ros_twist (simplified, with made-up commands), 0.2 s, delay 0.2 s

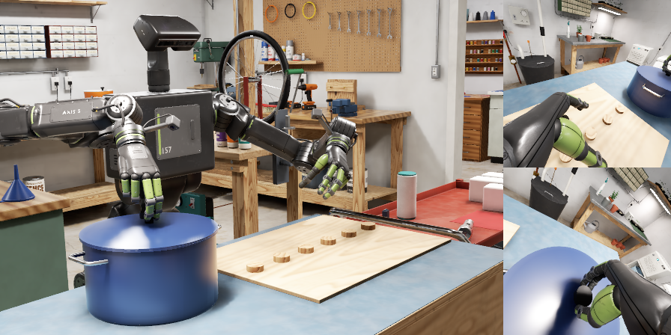R 468 -396 1070, 0 -1 -100, 92 -38 0, 32, tips 16 21 124, 25 68 126, 7 68 126, -10 43 56, -22 42 51. L 499 104 1038, -27 -65 -71, -93 38 1, 96, tips 15 10 124, 23 -100 126, 6 -104 125, -10 -40 66, -21 -39 60. Base. Camera 1516 -1179 1383, -68 71 -17, 72 69 -3

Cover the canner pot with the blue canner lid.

right_twist: {linear: {x: -0.003, y: -0.001, z: 0.177}, angular: {x: 0.00, y: 0.00, z: 0.00}}
right_gripper: {position: 0.075}
right_thumb: {thumb_x: 0.000, thumb_y: -0.096, thumb_z: 0.000}
right_index: {index_x: -0.006, index_y: 0.108, index_z: -0.001}
right_middle: {middle_x: -0.002, middle_y: 0.108, middle_z: -0.001}
right_ring: {ring_x: 0.000, ring_y: -0.011, ring_z: 0.019}
right_little: {little_x: 0.000, little_y: -0.013, little_z: 0.020}
left_twist: {linear: {x: 0.000, y: 0.000, z: 0.000}, angular: {x: 0.00, y: 0.00, z: 0.00}}
left_gripper: {position: 0.096}
left_thumb: {thumb_x: 0.000, thumb_y: 0.000, thumb_z: 0.000}
left_index: {index_x: 0.000, index_y: 0.000, index_z: 0.000}
left_middle: {middle_x: 0.000, middle_y: 0.000, middle_z: 0.000}
left_ring: {ring_x: 0.000, ring_y: 0.000, ring_z: 0.000}
left_little: {little_x: 0.000, little_y: 0.000, little_z: 0.000}
cmd_vel: {linear: {x: 0.000, y: 0.000}, angular: {z: 0.00}}
